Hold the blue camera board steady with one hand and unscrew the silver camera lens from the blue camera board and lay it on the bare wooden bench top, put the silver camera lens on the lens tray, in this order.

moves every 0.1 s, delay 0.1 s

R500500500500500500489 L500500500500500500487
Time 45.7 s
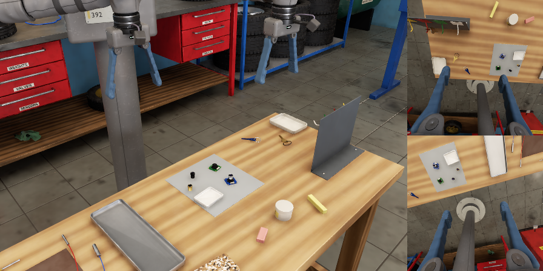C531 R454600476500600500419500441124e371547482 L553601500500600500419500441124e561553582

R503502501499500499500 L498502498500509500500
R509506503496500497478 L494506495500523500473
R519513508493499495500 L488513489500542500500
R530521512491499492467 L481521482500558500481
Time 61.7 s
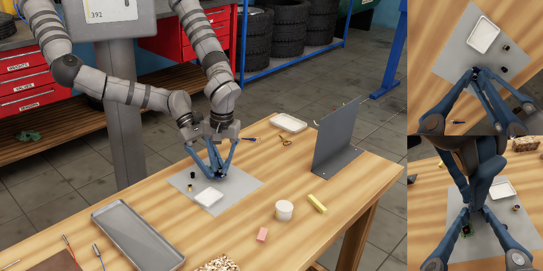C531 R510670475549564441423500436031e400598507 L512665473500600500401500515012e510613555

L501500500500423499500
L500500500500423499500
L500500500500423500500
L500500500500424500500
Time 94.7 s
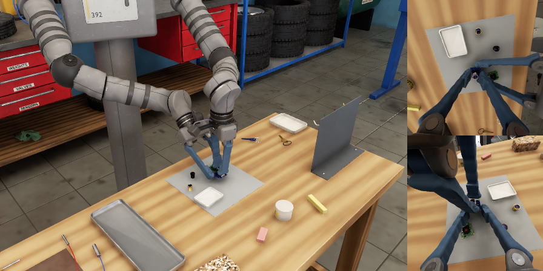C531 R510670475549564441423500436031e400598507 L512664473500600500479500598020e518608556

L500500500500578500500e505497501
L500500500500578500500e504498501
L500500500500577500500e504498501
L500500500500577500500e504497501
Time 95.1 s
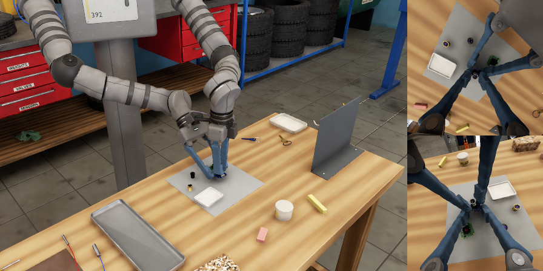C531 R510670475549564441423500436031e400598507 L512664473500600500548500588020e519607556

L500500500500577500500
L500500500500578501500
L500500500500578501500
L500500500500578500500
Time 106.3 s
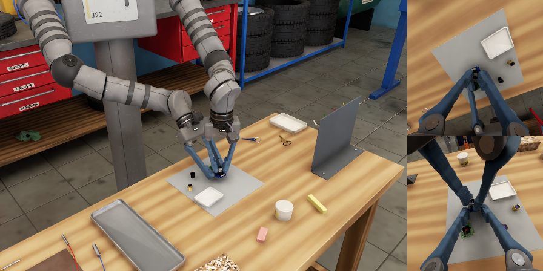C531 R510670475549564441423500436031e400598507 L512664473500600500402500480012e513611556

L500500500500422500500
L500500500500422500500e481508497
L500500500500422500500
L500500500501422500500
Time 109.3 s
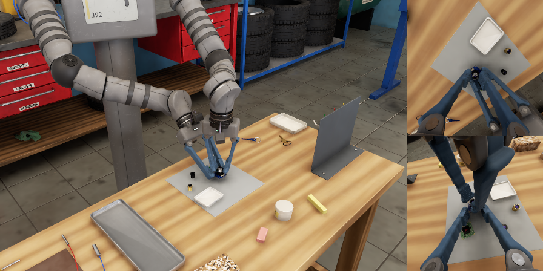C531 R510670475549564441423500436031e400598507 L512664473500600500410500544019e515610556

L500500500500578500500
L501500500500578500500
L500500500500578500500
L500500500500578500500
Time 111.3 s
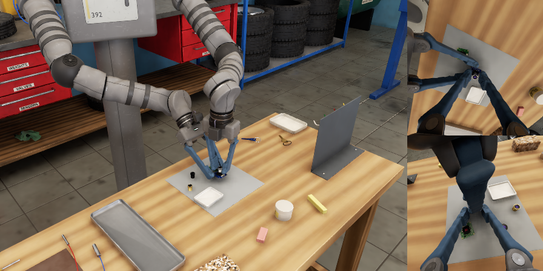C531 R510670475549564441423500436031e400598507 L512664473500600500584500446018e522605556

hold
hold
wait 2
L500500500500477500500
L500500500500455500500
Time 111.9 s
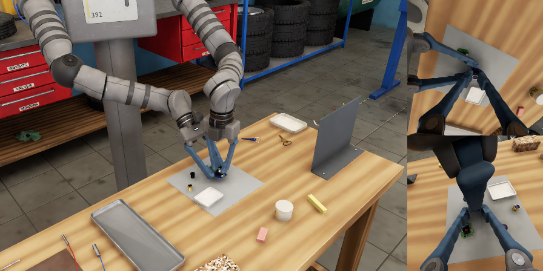C531 R510670475549564441423500436031e400598507 L512664473500600500584500446012e522605556

L500500500500435500500
L500500500500427500500
L500500500500424500500e495505500
L500500500500423500500e494505500
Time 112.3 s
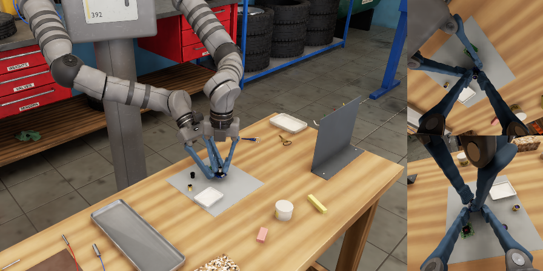C531 R510670475549564441423500436031e400598507 L512664473500600500600500507012e522605556

L500500500500422500500e494505500
L500500500500422500500e494505500
L501500500500422500500
L501499500500422500500
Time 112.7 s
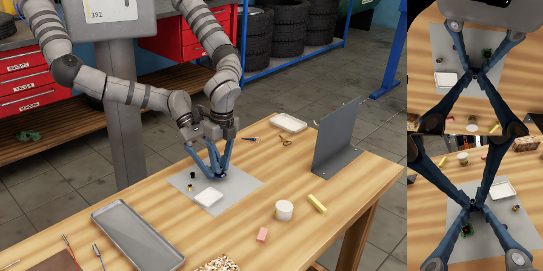C531 R510670475549564441423500436031e400598507 L512664473500600500563500577012e520607556

L500499500500422500500
L500500500500422500500
L500500500500422500500
L500500500500422500500
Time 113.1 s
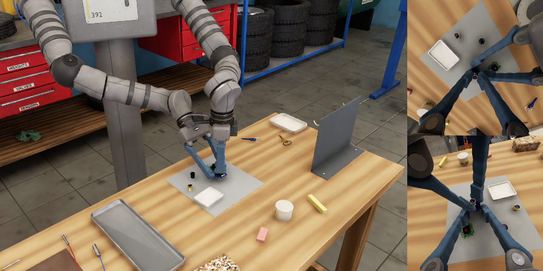C531 R510670475549564441423500436031e400598507 L512664473500600500497500600012e519608556

L501500500500422500500e491506499
L501500500500422500500
L500500500500422500500
L500500500501422500500
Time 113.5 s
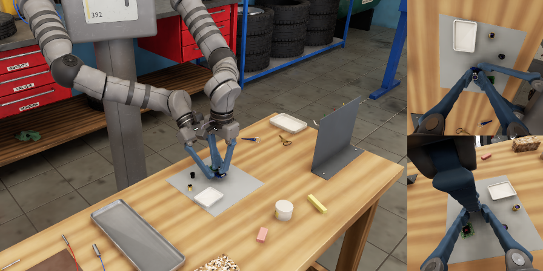C531 R510670475549564441423500436031e400598507 L512664473499600500419500558012e516610556

L500500500501422500500
L500500500500422500500
L500500500500422499500
L500500500500422499500
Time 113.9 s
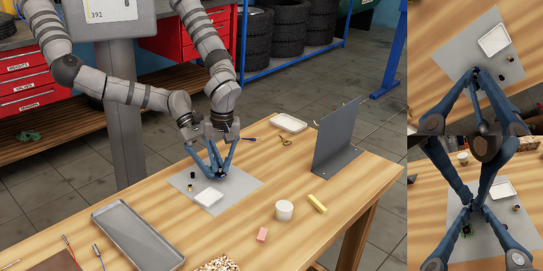C531 R510670475549564441423500436031e400598507 L512664473499600500400499491012e514611555

L500500500500422500500
L500500500500422500500
L500500500500422500500e481508497
L500500500500422500500
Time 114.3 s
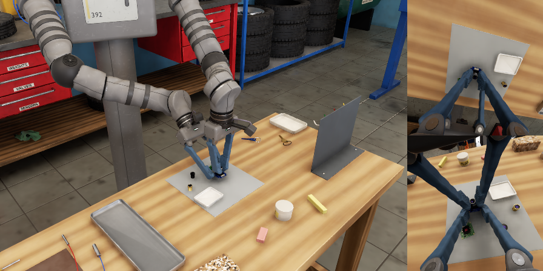C531 R510670475549564441423500436031e400598507 L512664473500600500447500415012e509614555

L500500500500422500500
L500500500500426500510
L500500500500445500507
L500500500500467500500
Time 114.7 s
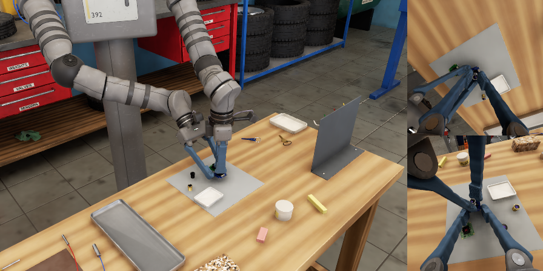C531 R510670475549564441423500436031e400598507 L512664473500600500515500401012e504616554

hold
hold
hold
hold
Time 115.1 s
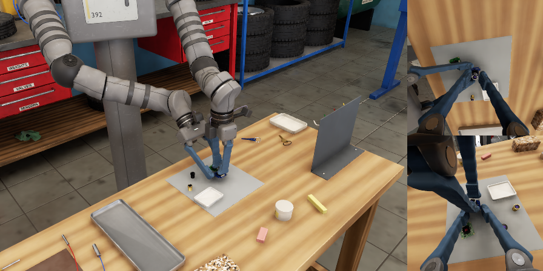C531 R510670475549564441423500436031e400598507 L512664473500600500543500410020e501616554

hold
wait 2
L500500500500522500500
L500500500500545500500
L501500500500565500500
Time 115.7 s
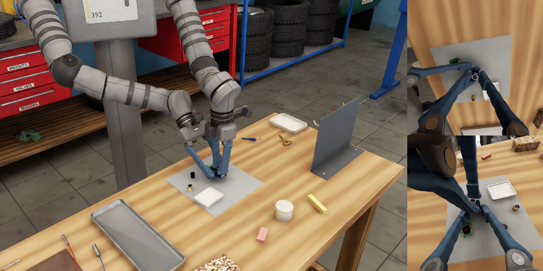C531 R510670475549564441423500436031e400598507 L512664473500600500528500404020e502616554

L500500500500574500500
L501500500500577500500
L500499500500577500500
L500500500500578500500
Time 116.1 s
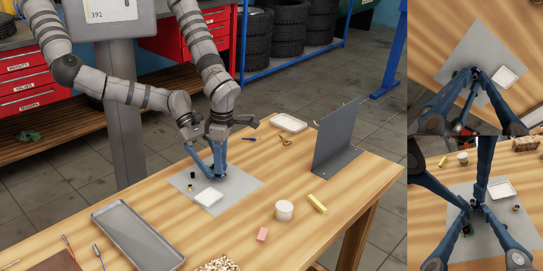C531 R510670475549564441423500436031e400598507 L512664473500600500452500412020e508614555

L500500501500578500500
L500500500500578500500
L500500500500578500500
L500500500500578500500
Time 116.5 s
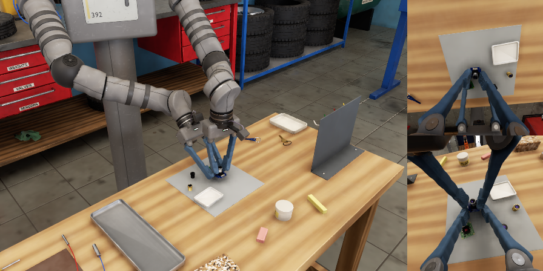C531 R510670475549564441423500436031e400598507 L512664473500600500403500475020e513612556

L500500500501578500500
L500500500500578500500
L500500500500578500500
L500500500500578500500
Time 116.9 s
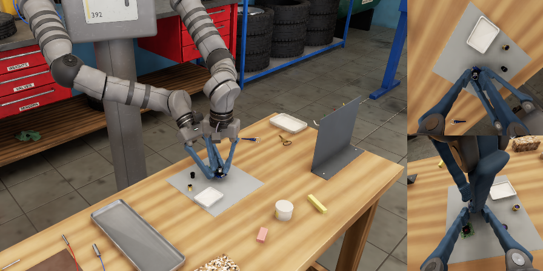C531 R510670475549564441423500436031e400598507 L512664473500600500416500554020e516610556

L500500500500578500500
L500500500500578500500
L500500500500578500500
L501500500500578500500
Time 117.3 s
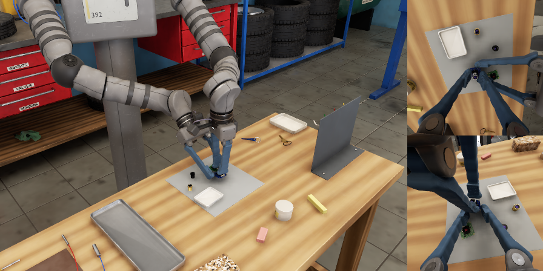C531 R510670475549564441423500436031e400598507 L512664473500600500482500598020e519608556

L501500500500578500500e504497500
L500500500500578500500e503498500
L499500500500578500500
L500500500500578500500
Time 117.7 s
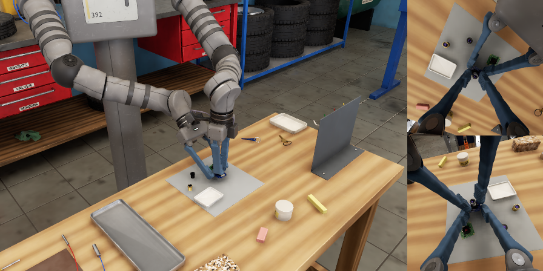C531 R510670475549564441423500436031e400598507 L512664473500600500559500581020e520607556

L500500500500578500500
L500500501500578500500
L500500500500578500500
L500499500500578500500
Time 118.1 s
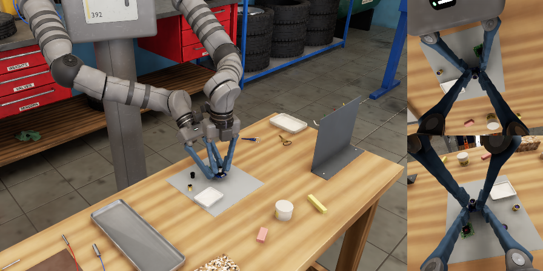C531 R510670475549564441423500436031e400598507 L512664473500600500599500512020e522605556

L500500500500575500500
L500500500500556500500
hold
L500500500500515500500
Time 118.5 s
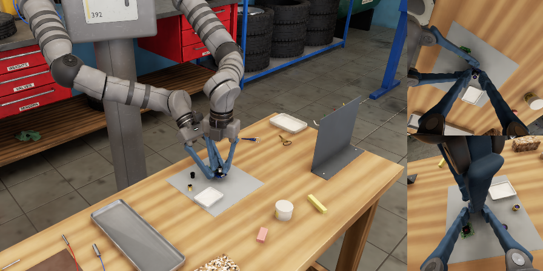C531 R510670475549564441423500436031e400598507 L512664473500600500586500449020e523604556

L500500500500505500480
hold
hold
hold
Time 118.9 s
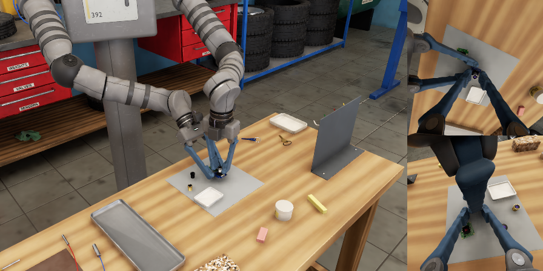C531 R510670475549564441423500436031e400598507 L512664473500600500584500445020e523604556

hold
hold
hold
hold
L500500500500478500500e496503500
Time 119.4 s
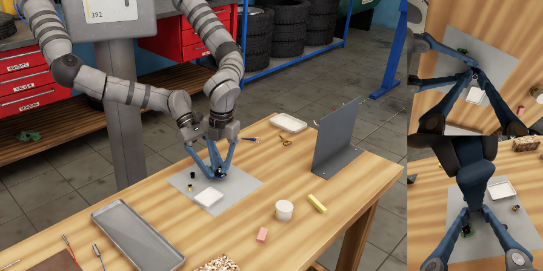C531 R510670475549564441423500436031e400598507 L512664473500600500584500445012e523604556

L500500500500455500500e495504500
L500500500500435500500
L500500500500427500500
L500500500500424500500
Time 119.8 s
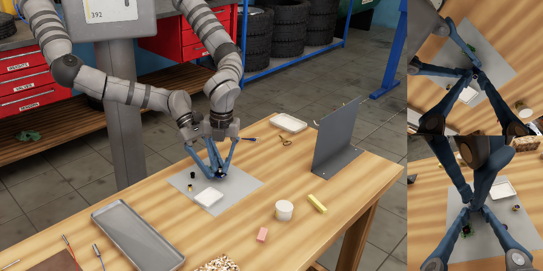C531 R510670475549564441423500436031e400598507 L512664473500600500600500496012e521605556

L500500500500423500500
L500500500500422500500
L500500500500422500500e495505501
L500500500500422500500e494506501
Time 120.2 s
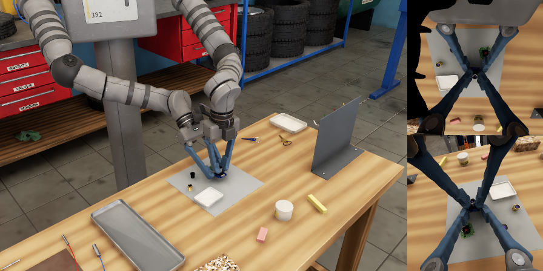C531 R510670475549564441423500436031e400598507 L512664473500600500572500570012e521606556

L500500500500422500500
L500500500500422500500
L500500500500422500500
L500500500500422500500
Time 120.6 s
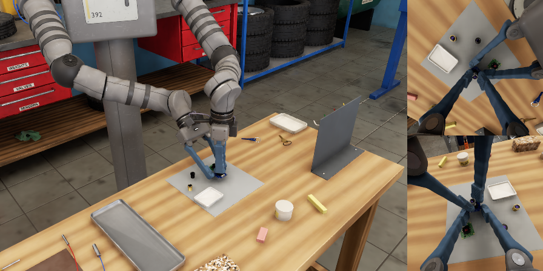C531 R510670475549564441423500436031e400598507 L512664473500600500508500600012e519607556

L500500500500422500500
L500500500500422500500e491506499
L500500500500422500500
L500500500500421500500
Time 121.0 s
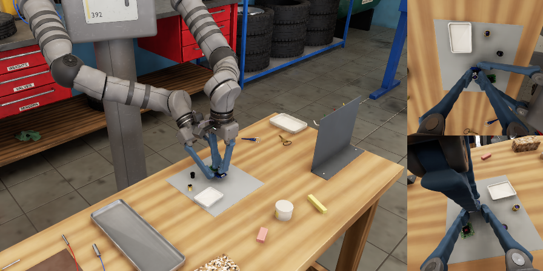C531 R510670475549564441423500436031e400598507 L512664473500600500426500567012e517609556

L500500500500421500500
L500500500500422500500
L500500500500422500500
L501500500500422500500
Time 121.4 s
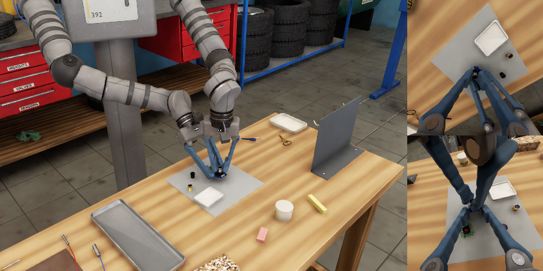C531 R510670475549564441423500436031e400598507 L512664473500600500400500491012e514611556

L500500500501422500500
L500500500501422500500
L500500500500422500500
L500500500500422499500e482508498
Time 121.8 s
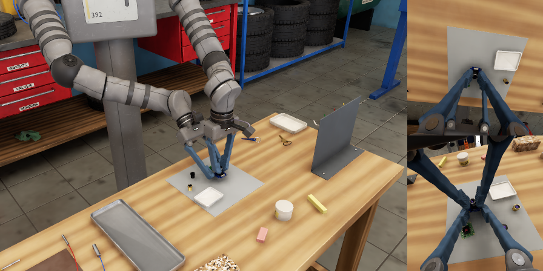C531 R510670475549564441423500436031e400598507 L512664473500600500438500421012e511613555

L500500500500422499500
L501500500500422500500
L501500500500425500510
L501500500500444500507
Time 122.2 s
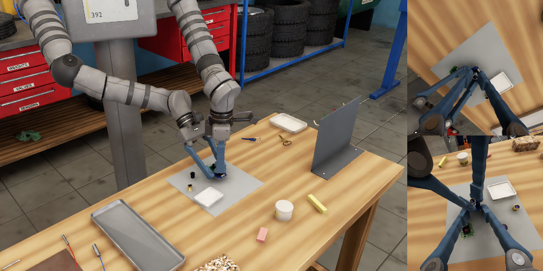C531 R510670475549564441423500436031e400598507 L512664473500600500515500401012e505615555

L500500500
hold
hold
hold
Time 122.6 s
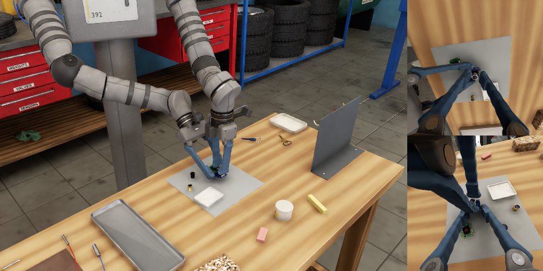C531 R510670475549564441423500436031e400598507 L512664473500600500542500409020e503616554

hold
hold
L500500500500523500500
L500500500500545500500
L501500500500565500500
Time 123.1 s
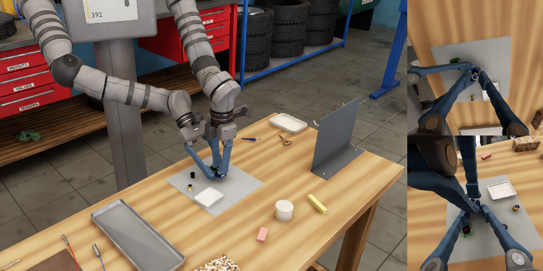C531 R510670475549564441423500436031e400598507 L512664473500600500534500406020e504616554

L501500500500573500500
L500500500500577500500
L500500500500578500500
L500500500500578500500
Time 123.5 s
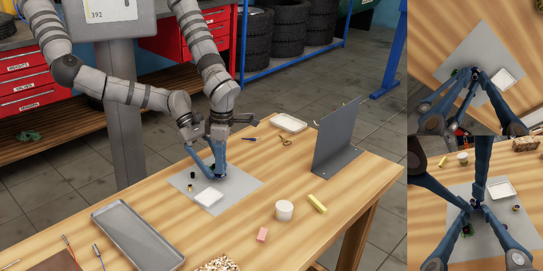C531 R510670475549564441423500436031e400598507 L512664473500600500461500408020e509614555

L500500500501578500500
L500500500501578500500
L500500500501578501500
L500500500500578501500
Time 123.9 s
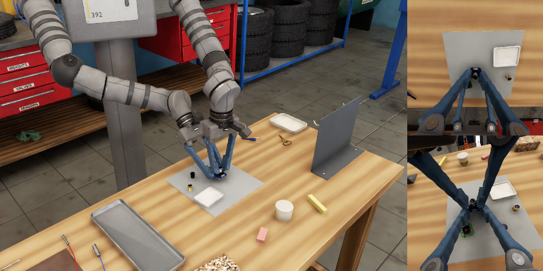C531 R510670475549564441423500436031e400598507 L512664473501600500410501457020e512612555

L500500501500578501500
L500500500500578500500
L500500500500579500500
L500500500500579500500
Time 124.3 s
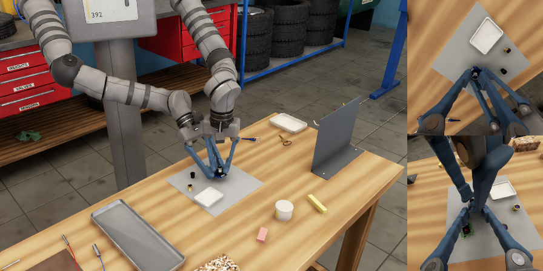C531 R510670475549564441423500436031e400598507 L512664473500600500407500536020e516610556

L500500500500579500500
L500500500500578500500
L500500500500578500500
L501500500500578500500
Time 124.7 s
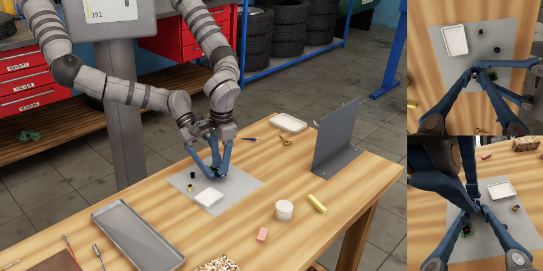C531 R510670475549564441423500436031e400598507 L512664473500600500473500596020e519607556

L500500500500578500500e503498500
L500500500500578500500
L500500500500578500500
L500500500500579500500
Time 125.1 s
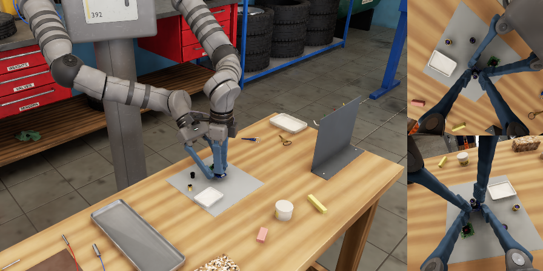C531 R510670475549564441423500436031e400598507 L512664473500600500543500590020e520607556

L500500500500579500500
L500500500500579500500
L500500500500578500500
L500500500500578500500
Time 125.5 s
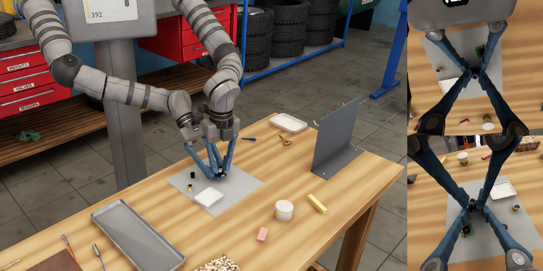C531 R510670475549564441423500436031e400598507 L512664473500600500598500520020e522605556

L500500500500574500500e501499500
L500500500500555500500
L500500500500533500500
hold
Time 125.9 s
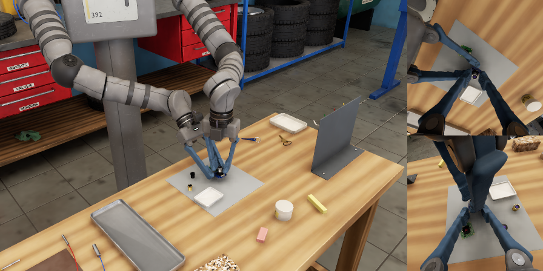C531 R510670475549564441423500436031e400598507 L512664473500600500589499455020e522605556

L500500500500506500480
hold
hold
hold
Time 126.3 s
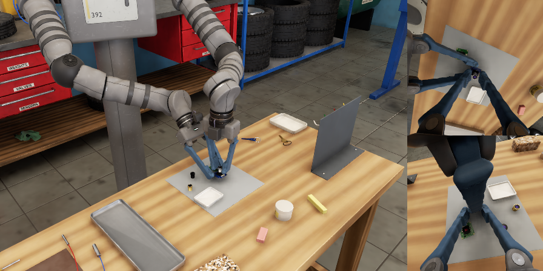C531 R510670475549564441423500436031e400598507 L512664473500600500582499443016e522605556

hold
hold
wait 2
L500500500500477501500
L500500500500454501500
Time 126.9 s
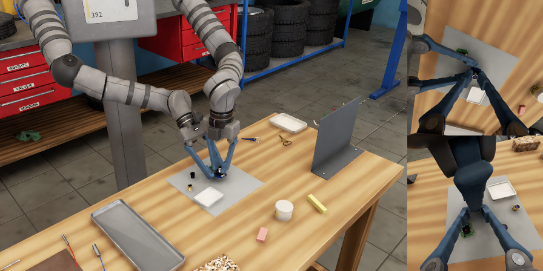C531 R510670475549564441423500436031e400598507 L512664473500600500584500446012e522605556

L500500500500434501500
L500499500500426500500
L500499500500423500500
L500500500500422500500
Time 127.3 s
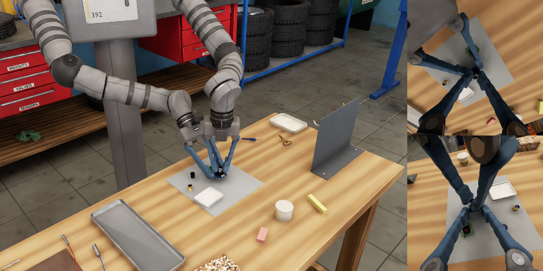C531 R510670475549564441423500436031e400598507 L512664473500600500599500515012e522605556

L500500500500422500500e494505500
L500500500500422500500
L500500500500422500500
L500500500500422500500
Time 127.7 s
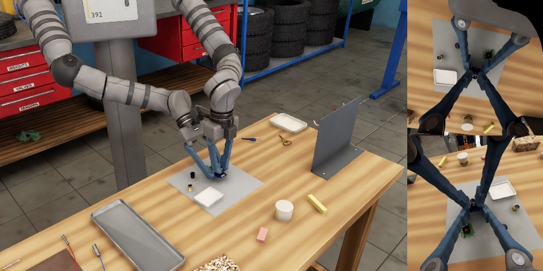C531 R510670475549564441423500436031e400598507 L512664473500600500557500582012e520607556

L500500500500422500500
L500500500500421500500
L500500500500421500500
L500500500500421500500e492505499
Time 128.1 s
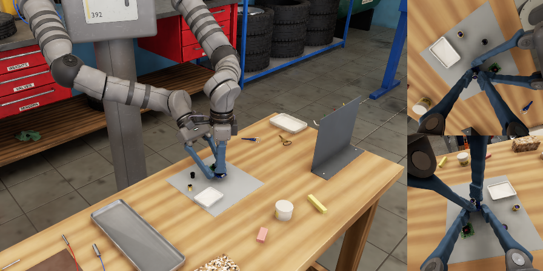C531 R510670475549564441423500436031e400598507 L512664473500600500489500599012e519607556

L500500500500422500500
L500500500500422500500
L500500500500422500500
L500500500500422500500
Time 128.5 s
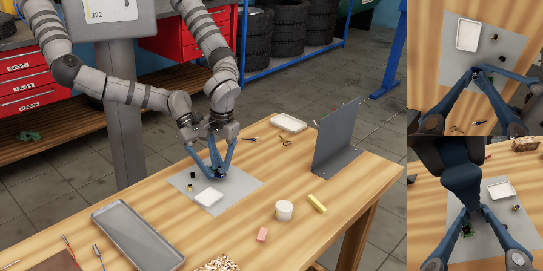C531 R510670475549564441423500436031e400598507 L512664473500600500414500551012e517609556

L500500500500422500500
L500500500500421500500
L501500500500421500500e488507499
L501500500500421500500
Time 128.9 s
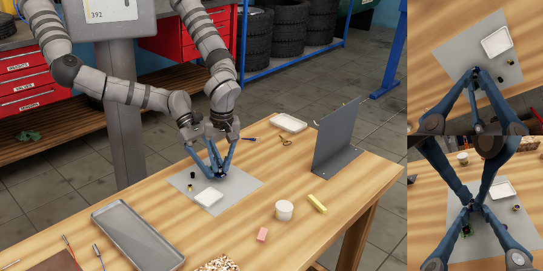C531 R510670475549564441423500436031e400598507 L512664473500600500402500481012e515610555

L500500500500422499500
L500500500500422499500
L500500500500422499500
L500500500500421500500
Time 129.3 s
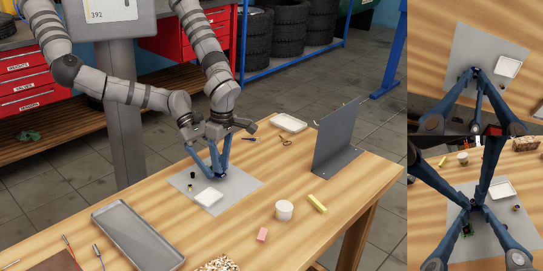C531 R510670475549564441423500436031e400598507 L512664473500600500456500410012e510613555

L500500500500421500500
L500500500500425500510
L500500500500445500507
L500500500500467500500
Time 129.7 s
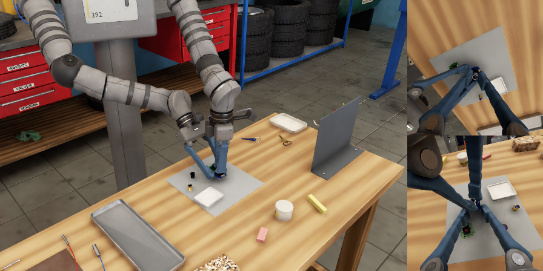C531 R510670475549564441423500436031e400598507 L512664473500600500531500405014e505615554

hold
hold
hold
hold
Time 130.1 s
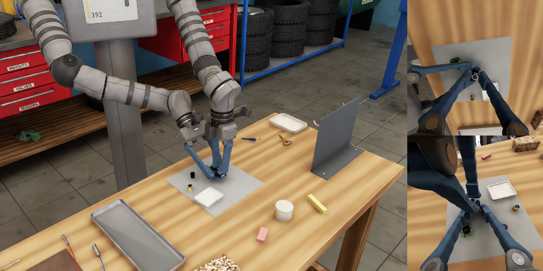C531 R510670475549564441423500436031e400598507 L512664473500600500543500410020e504616554

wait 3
L500500500500521500500
L500500500500543500500
L501500500500561500500
L500500500500569500500
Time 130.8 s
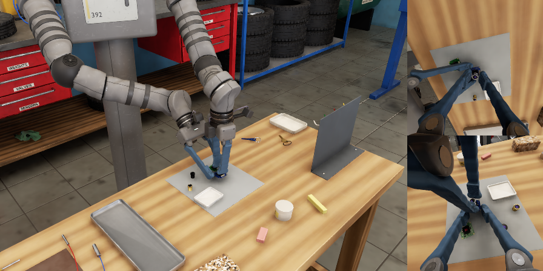C531 R510670475549564441423500436031e400598507 L512664473500600500521500402020e506615555

L500500500500572500500
L500500500500573500500
L500500500500573500500
L500500500500573500500
